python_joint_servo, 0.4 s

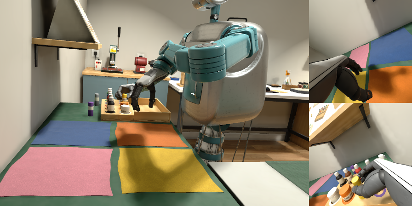R joints 3 62 -35 118 117 3 7, 428 -176 877, 19 92 -34, 98 -20 0, 20, tips 16 29 125, 22 63 126, 4 64 125. L joints 79 45 -85 139 43 -115 119, 402 203 930, 0 0 -100, -82 -57 0, 60, tips 15 -10 124, 21 -85 125, 4 -84 125. Torso joints 287. Base. Camera 570 1006 1131, -24 -94 -22, -97 23 9
right.servo_j([0.058, 1.089, -0.606, 2.058, 2.039, 0.055, 0.120])
right.gripper.move(0.020)
right.move_thumb(0.016, 0.029, 0.125)
right.move_index(0.022, 0.063, 0.126)
right.move_middle(0.004, 0.064, 0.125)
left.servo_j([1.378, 0.789, -1.482, 2.424, 0.744, -2.012, 2.073])
left.gripper.move(0.060)
left.move_thumb(0.015, -0.010, 0.124)
left.move_index(0.021, -0.085, 0.125)
left.move_middle(0.004, -0.084, 0.125)
torso.move(0.287)
base.move(0.000, 0.000, 0.000)

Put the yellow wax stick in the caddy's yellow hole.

right.servo_j([0.024, 1.046, -0.563, 2.032, 2.011, 0.019, 0.113])
right.gripper.move(0.005)
right.move_thumb(0.016, 0.036, 0.123)
right.move_index(0.021, 0.058, 0.124)
right.move_middle(0.004, 0.063, 0.125)
